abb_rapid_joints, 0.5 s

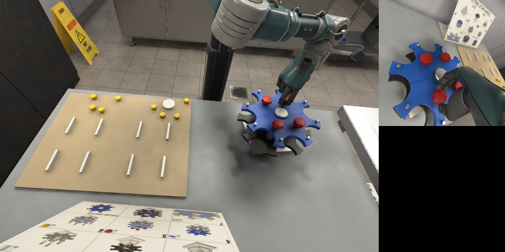R joints 85 4 -104 106 67 -108 156, 415 78 154, -4 7 -100, 60 -80 -8, 22, tips 3 28 123, 26 63 125, 6 67 125, -10 42 56, -22 42 51. Torso joints 824. Base. Camera 808 -357 611, -58 13 -81, 17 98 4
MoveAbsJ [84.5,4.1,-103.7,106.1,67.1,-107.8,156.1], vmax, fine, tool0;
g_MoveTo 21.9;
Set_thumb [3.3,27.8,122.7];
Set_index [26.1,62.7,124.8];
Set_middle [6.5,66.7,124.9];
Set_ring [-10.2,42.3,56.2];
Set_little [-21.9,41.9,51.2];
Set_torso [823.6];
Set_base [0.0,0.0,0.0];

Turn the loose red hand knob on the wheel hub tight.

MoveAbsJ [84.5,4.2,-103.4,105.8,67.7,-107.8,155.8], vmax, fine, tool0;
g_MoveTo 20.1;
Set_thumb [3.1,26.7,122.7];
Set_index [25.9,63.7,125.0];
Set_middle [5.8,66.7,125.0];
Set_ring [-10.2,42.8,55.8];
Set_little [-21.5,41.7,51.2];
Set_base [-0.2,-0.2,-0.1];
